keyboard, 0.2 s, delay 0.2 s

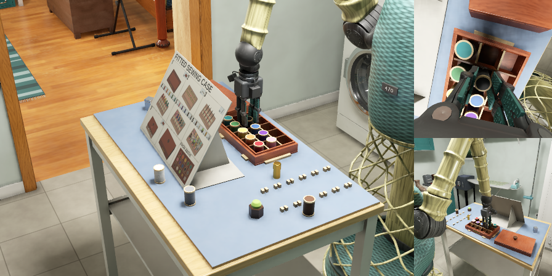R 112 957 1729, 0 100 0, 88 0 47, 30. Base. Camera 1032, -1 51 86, 100 3 0

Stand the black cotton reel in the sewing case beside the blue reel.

> x4
